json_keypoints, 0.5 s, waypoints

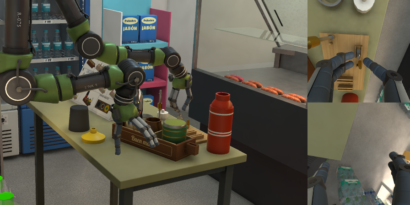R 396 -149 116, 32 -27 -91, 71 -57 41, 126, tips 0 -75 146, 12 74 147, -12 74 147. L 640 365 91, 0 1 -100, 90 43 0, 19, tips 0 18 145, 12 -18 146, -12 -18 147. Base. Camera 250 -1534 666, 14 95 -28, 99 -13 5
{"right": {"points": [358.3, -116.7, 225.5, 344.2, -107.2, 86.1, 448.2, -190.2, 146.4], "thumb": [0.0, -74.8, 145.6], "index": [11.5, 73.7, 146.7], "middle": [-11.5, 73.7, 146.7]}, "left": {"points": [639.5, 364.2, 210.7, 657.2, 373.2, 90.8, 622.1, 356.6, 90.6], "thumb": [0.0, 18.1, 145.2], "index": [11.5, -17.5, 146.3], "middle": [-11.5, -18.0, 146.8]}, "base": [0.0, 0.0, 0.000]}

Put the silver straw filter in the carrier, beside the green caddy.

{"right": {"points": [358.3, -116.8, 225.5, 344.3, -107.2, 86.1, 448.2, -190.2, 146.5], "index": [11.5, 73.6, 146.8], "middle": [-11.5, 73.6, 146.8]}, "left": {"points": [638.4, 362.8, 171.8, 655.8, 371.7, 51.8, 621.5, 353.5, 51.8], "thumb": [0.0, 17.9, 144.7], "index": [11.5, -17.5, 145.8], "middle": [-11.5, -17.9, 146.9]}, "base": [0.1, -0.1, 0.000]}
